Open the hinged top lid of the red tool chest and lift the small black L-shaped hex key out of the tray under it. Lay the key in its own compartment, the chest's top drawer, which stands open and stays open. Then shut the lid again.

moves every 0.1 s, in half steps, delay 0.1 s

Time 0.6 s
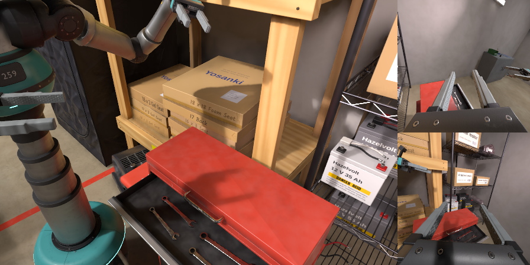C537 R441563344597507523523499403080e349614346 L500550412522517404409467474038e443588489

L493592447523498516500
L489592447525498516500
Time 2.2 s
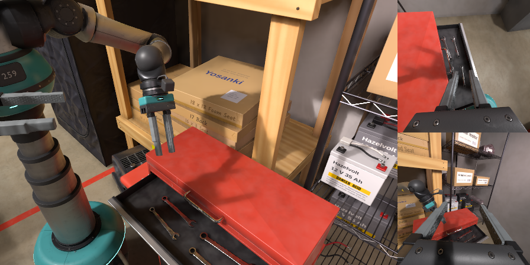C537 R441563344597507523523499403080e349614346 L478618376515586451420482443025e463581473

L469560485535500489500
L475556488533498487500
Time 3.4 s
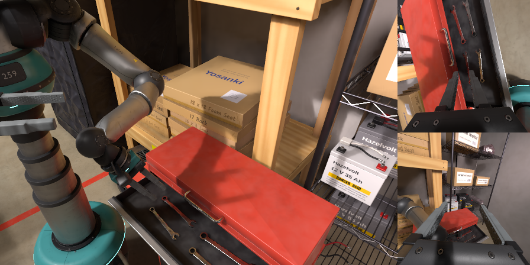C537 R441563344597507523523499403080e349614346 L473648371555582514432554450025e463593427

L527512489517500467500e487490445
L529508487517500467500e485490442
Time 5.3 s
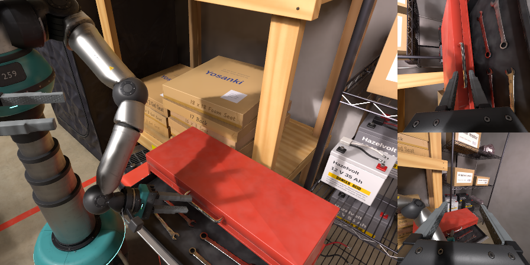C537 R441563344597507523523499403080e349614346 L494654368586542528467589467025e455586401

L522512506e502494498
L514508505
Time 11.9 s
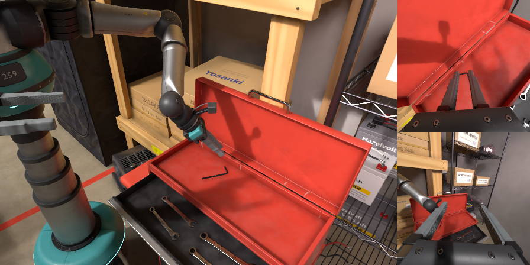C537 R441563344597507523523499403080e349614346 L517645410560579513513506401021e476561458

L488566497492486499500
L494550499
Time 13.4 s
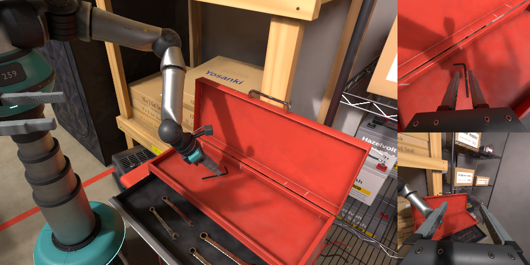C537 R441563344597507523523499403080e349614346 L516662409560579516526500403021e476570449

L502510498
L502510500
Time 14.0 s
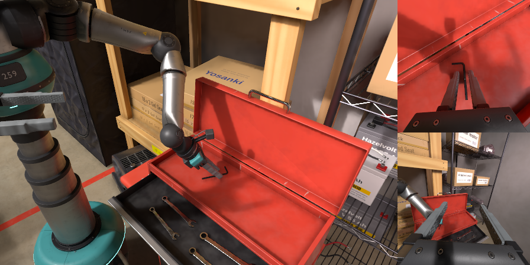C537 R441563344597507523523499403080e349614346 L517666408560579516527500404021e475572447

L500500500
hold
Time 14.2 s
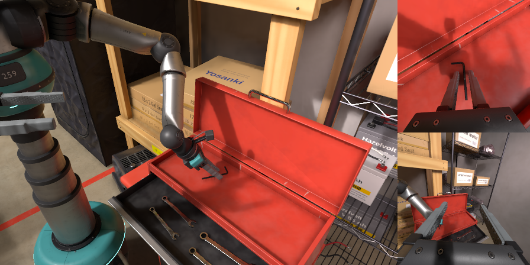C537 R441563344597507523523499403080e349614346 L517666408560578516527500404022e475573447

hold
hold
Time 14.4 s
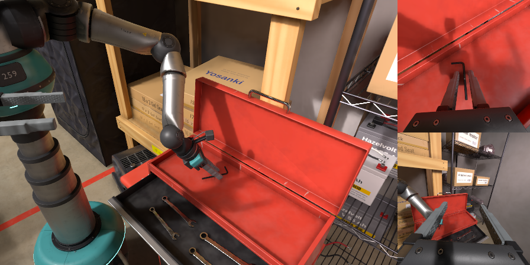C537 R441563344597507523523499403080e349614346 L517666408560579516527500404021e475573447

hold
hold
L500500500500500500478
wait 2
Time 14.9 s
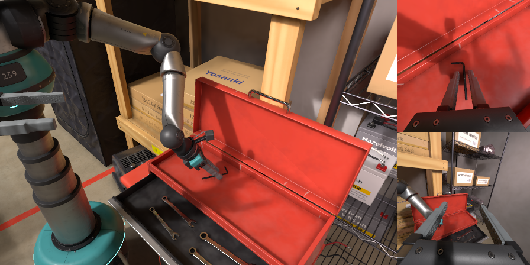C537 R441563344597507523523499403080e349614346 L517666408560579516527500404021e475573447

hold
hold
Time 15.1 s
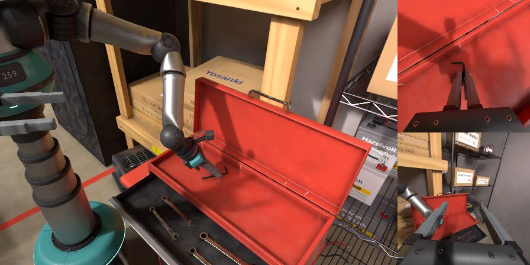C537 R441563344597507523523499403080e349614346 L517666408560579516527500404005e475573447

hold
hold
L500490500
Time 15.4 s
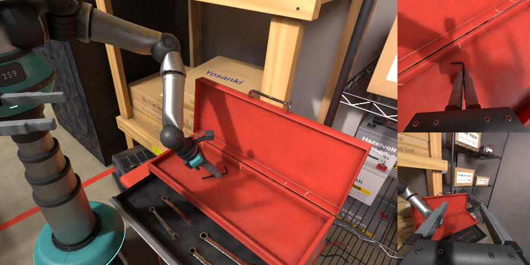C537 R441563344597507523523499403080e349614346 L517666408560579516527500404004e475573447

L500476500
L502462500
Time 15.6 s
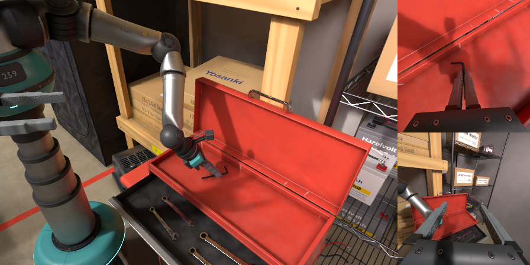C537 R441563344597507523523499403080e349614346 L517665408560579516527500404004e475572447

L502452500
L500454500
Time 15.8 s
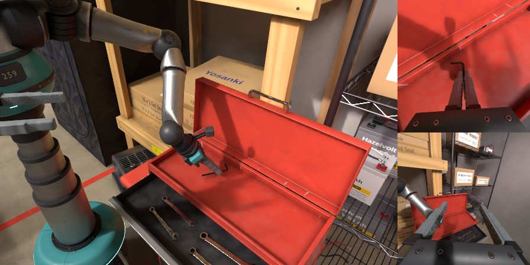C537 R441563344597507523523499403080e349614346 L517661408560579516526500404004e476570449

L500462500
L500480500
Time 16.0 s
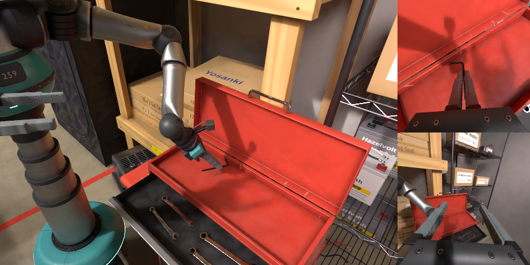C537 R441563344597507523523499403080e349614346 L517656408559579516526500404004e476568451

hold
L500500500
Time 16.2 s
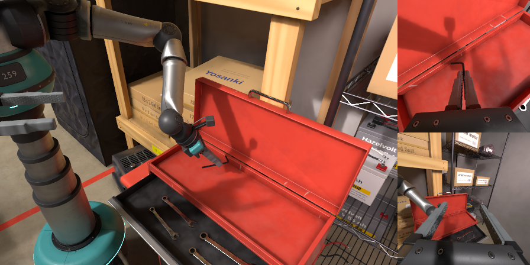C537 R441563344597507523523499403080e349614346 L517654408559579516527500404004e476566452

hold
L498500500
L484502494500502500500
L467504489
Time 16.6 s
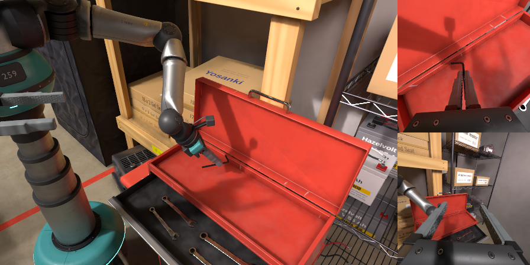C537 R441563344597507523523499403080e349614346 L517654408559579516527500404004e476566452

L446506481502504500500
L430506475504506500500e500510476
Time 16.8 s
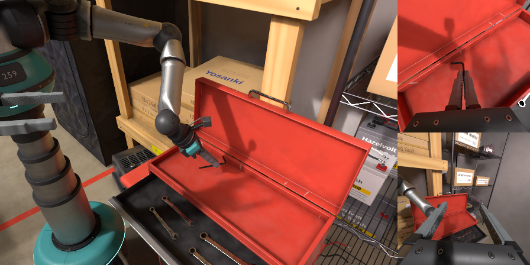C537 R441563344597507523523499403080e349614346 L513654407560579516526500403004e476567452

L416506474504508500500e501512472
L410504473502508500500e499516470
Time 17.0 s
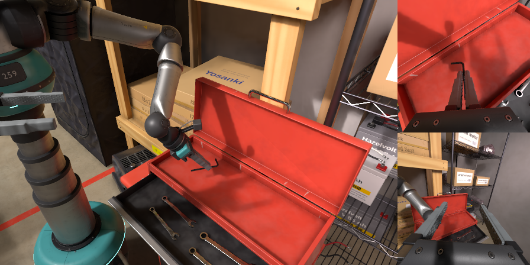C537 R441563344597507523523499403080e349614346 L506655405560579515523501403004e476569449

L408502473500508500500
L406500473500508500500
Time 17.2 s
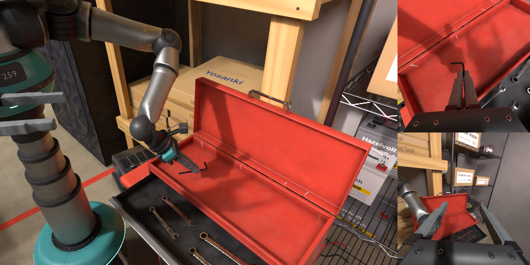C537 R441563344597507523523499403080e349615346 L496655402560578514520502402004e476570446

L406498475500506500500
L406498477498506502500
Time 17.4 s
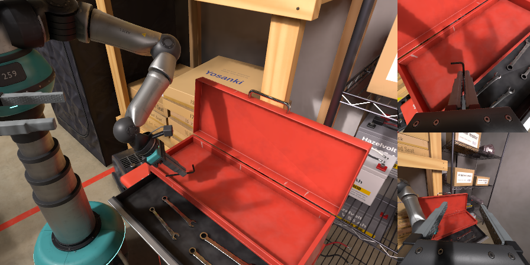C537 R441563344597507523523499403080e349614346 L486655399561578512517502401004e475573442

L408498477498506502500e484532454
L412504477498506500500e481534448
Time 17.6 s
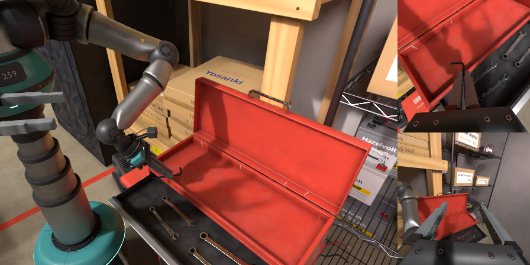C537 R441563344597507523523499403080e349614346 L475655396561579510515502401004e474577438

L425534483498506500500e472544453
L445564487
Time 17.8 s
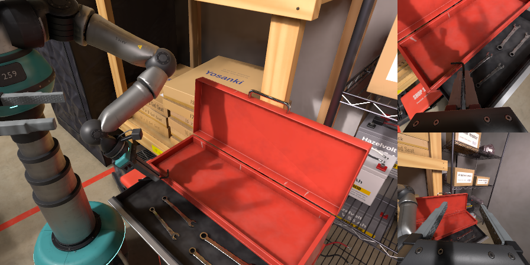C537 R441563344597507523523499403080e349615346 L466655393561579508512501401004e472581432

L463574492
L474568494500502502500
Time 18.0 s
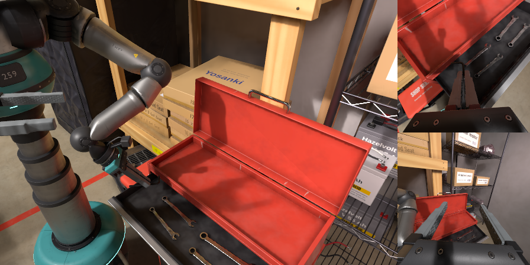C537 R441563344597507523523499403080e349615346 L460662392562578507511500401004e468586428

L482554494
L488538497
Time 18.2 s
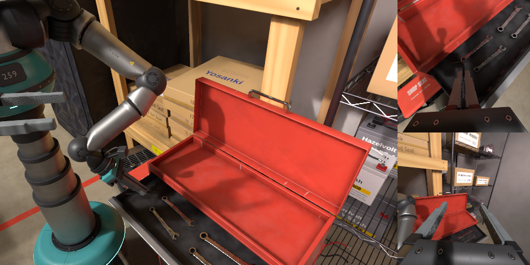C537 R441563344597507523523499403080e349615346 L457670391561579507510500401004e464591426

L494520497
hold
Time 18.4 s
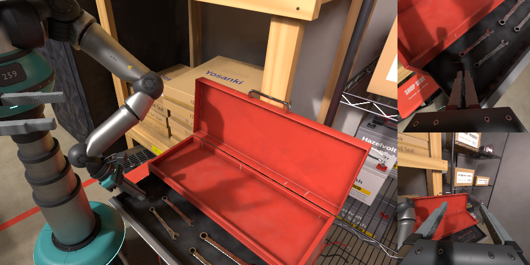C537 R441563344597507523523499403080e349615346 L455674391561579506510500401004e462593425

L500500500
hold
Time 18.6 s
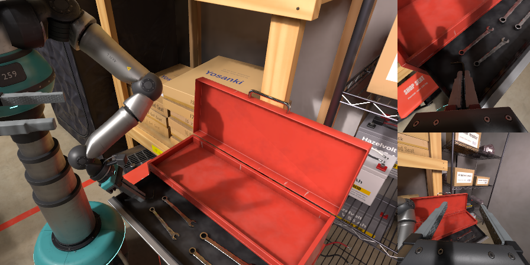C537 R441563344597507523523499403080e349615346 L455675391561579506510500400004e462594425

hold
L500504500
L500508500
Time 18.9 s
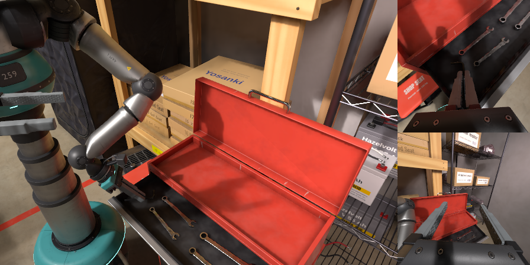C537 R441563344597507523523499403080e349615346 L455675391561579506510500400004e462594425

L500510500
L500510500
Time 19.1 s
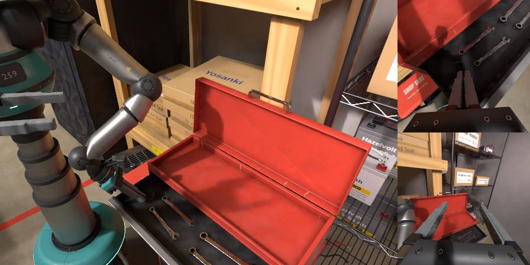C537 R441563344597507523523499403080e349615346 L455676391561579506510500401004e461594425

L500510500
L498510500
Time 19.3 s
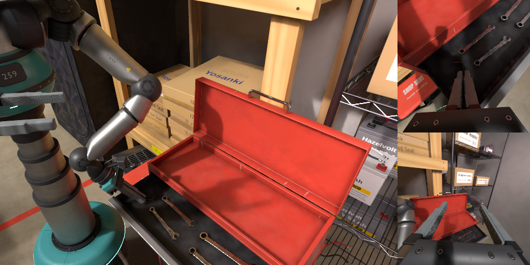C537 R441563344597507523523499403080e349615346 L455677391561579506510500401004e461595425

L498510500
L500510500
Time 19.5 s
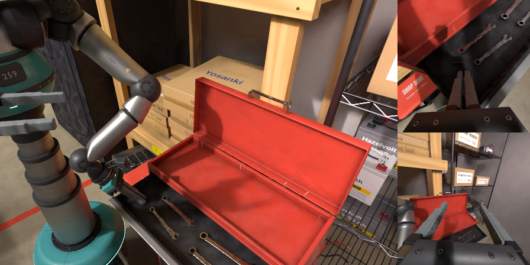C537 R441563344597507523523499403080e349615346 L455678391561579506510500400004e461595425

L500500500
hold
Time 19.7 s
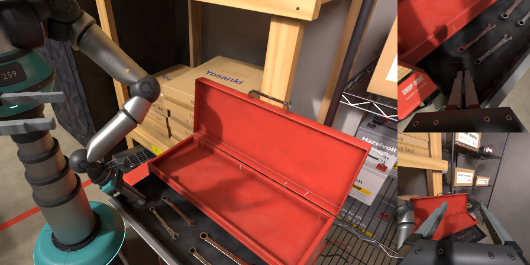C537 R441563344597507523523499403080e349614346 L455678391562579506510500400004e460595425

hold
hold
hold
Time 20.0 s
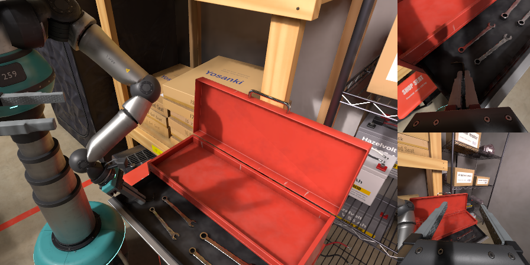C537 R441563344597507523523499403080e349615346 L455678391561579506510500400004e460595425

hold
L502500500500500500519
hold
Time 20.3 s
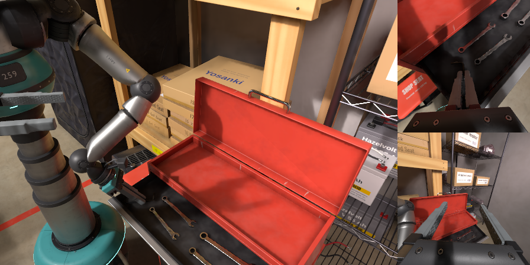C537 R441563344597507523523499403080e349615346 L455678391561579506510500400005e460595425

hold
hold
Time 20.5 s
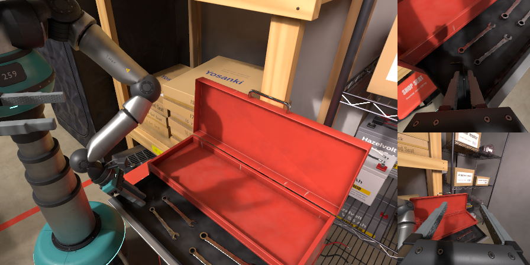C537 R441563344597507523523499403080e349615346 L455678391561579506510500400023e460595425

L500498500
L500482500
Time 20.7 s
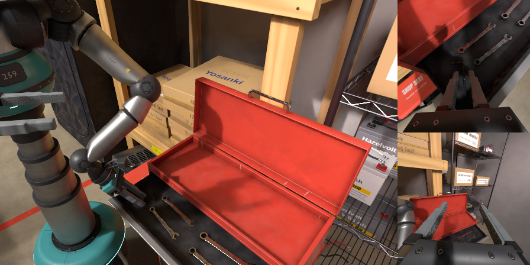C537 R441563344597507523523499403080e349615346 L455678391561579506510500400023e460595425

L502462500
L508442501500504500500
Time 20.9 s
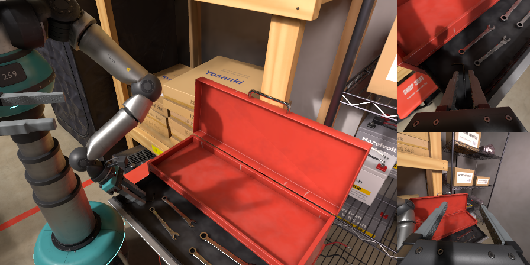C537 R441563344597507523523499403080e349615346 L455676391561579506510500400023e461595425

L518426504502506500500
L533420507506510501500
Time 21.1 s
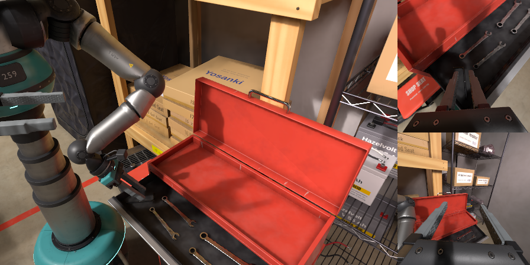C537 R441563344597507523523499403080e349615346 L456668391561579505508500400023e464592427

L551420511510514499500
L565426516512518499500e545426538
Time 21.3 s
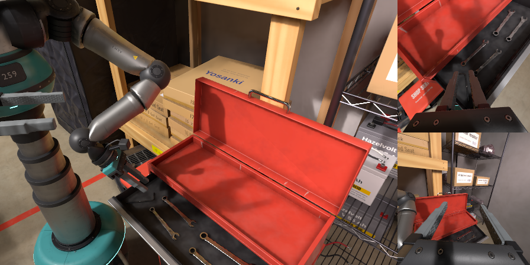C537 R441563344597507523523499403080e349615346 L460660392561579505504503400023e468587429

L571432517512520501500
L573434515512520501500
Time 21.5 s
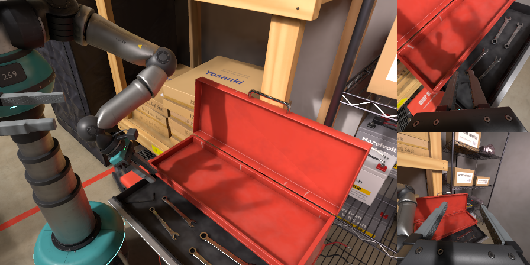C537 R441563344597507523523499403080e349615346 L468651394561579504496507400023e473579433

L573434517512520501500
L575434517514522501500
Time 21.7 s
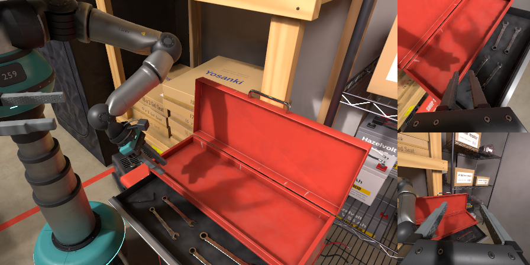C537 R441563344597507523523499403080e349615346 L476644395561579503489512401023e476571440

L575434515514522501500
L573434515512522501500
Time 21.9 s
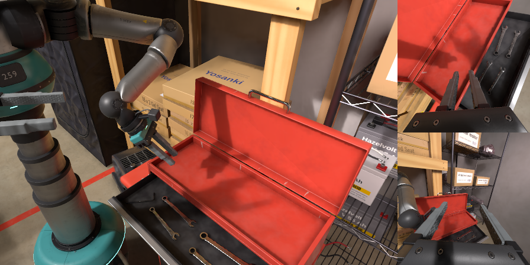C537 R441563344597507523523499403080e349615346 L484637397560580502481517403023e478563448

L573432515512522501500
L575432517514522499500
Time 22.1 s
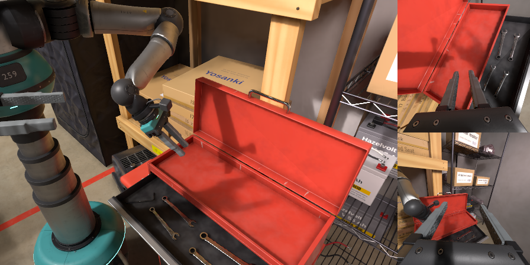C537 R441563344597507523523499403080e349615346 L491630399559580500473520406023e478557455

L575434517514522499500
L575434517514520501500
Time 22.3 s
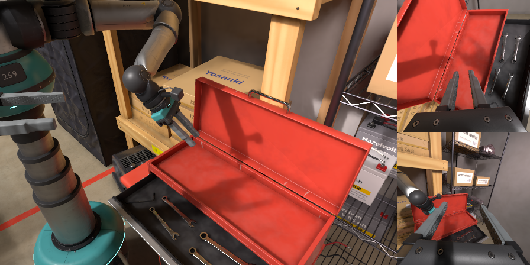C537 R441563344597507523523499403080e349615346 L499622401559581500465525410023e476553462

L575434517514520501500
L575434517512522501500
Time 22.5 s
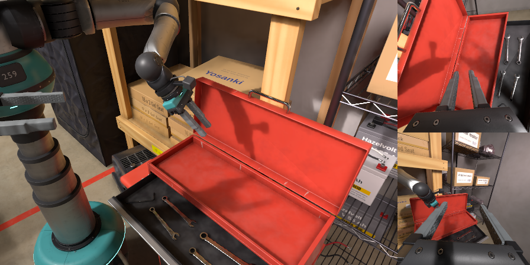C537 R441563344597507523523499403080e349615346 L508615403558581499458529414023e474550467

L573434517512522501500
L574436521514520501500e490480517
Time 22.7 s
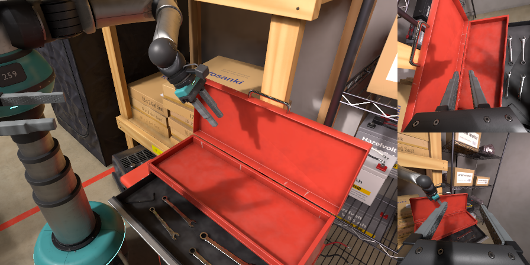C537 R441563344597507523523499403080e349615346 L516608405557582498451532419023e473548471

L576440523514520499500e493480513
L579448532512518499500
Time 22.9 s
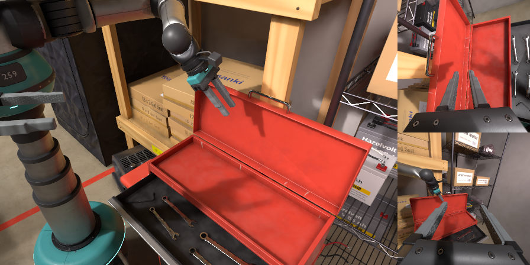C537 R441563344597507523523499403080e349615346 L524601407557582497445535424023e472546473

L579456538510516501500
L573466539508514501500
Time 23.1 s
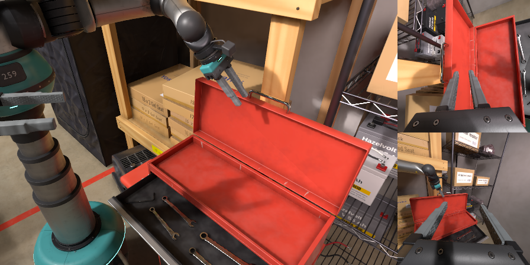C537 R441563344597507523523499403080e349615346 L532595411556583497440538429023e471544474

L561478538506510501500
L545492534
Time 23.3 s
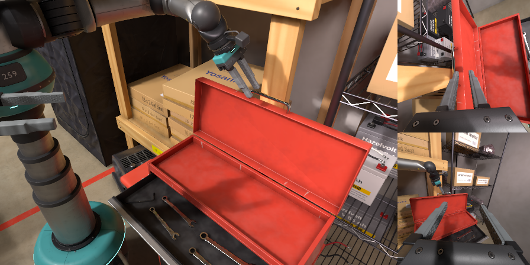C537 R441563344597507523523499403080e349615346 L540592415555583496437539433023e471544474

L532498525502502498500
L517502516
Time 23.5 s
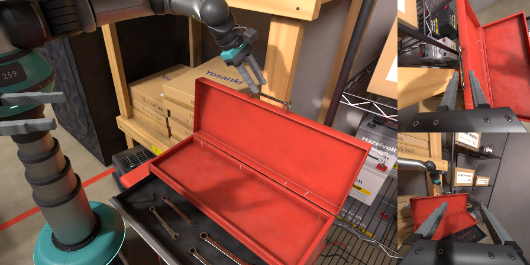C537 R441563344597507523523499403080e349615346 L544592419555583496436539434023e471544475

hold
hold
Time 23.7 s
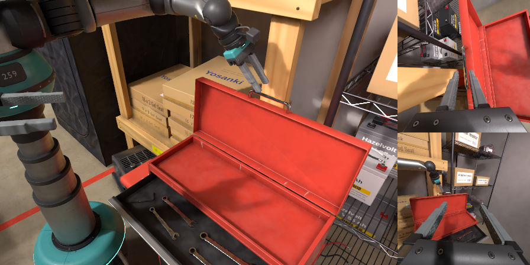C537 R441563344597507523523499403080e349615346 L545592420556583496436540435023e471544475

hold
hold
L506516497
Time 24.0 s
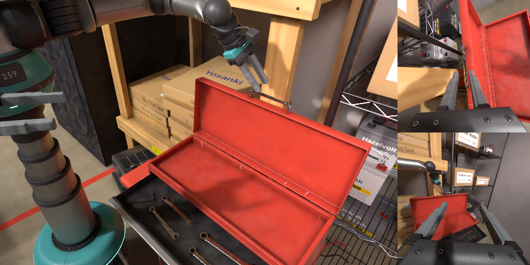C537 R441563344597507523523499403080e349615346 L545592420556583496436540435023e471544475

L515530493
L519534492
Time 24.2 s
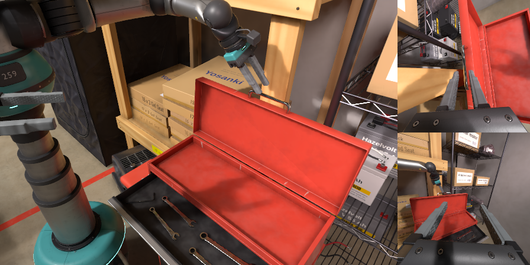C537 R441563344597507523523499403080e349615346 L546594419556583496436540435023e471544474

L518530496
L514522499
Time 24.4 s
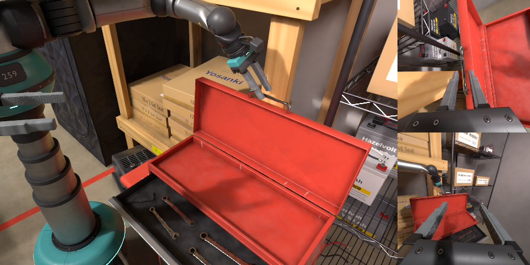C537 R441563344597507523523499403080e349615346 L548598419556583496436540435023e472545473

L510514499
L504506498
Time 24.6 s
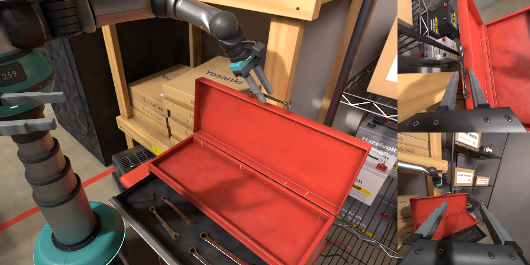C537 R441563344597507523523499403080e349615346 L550600419556583497436540435023e473545471

hold
hold
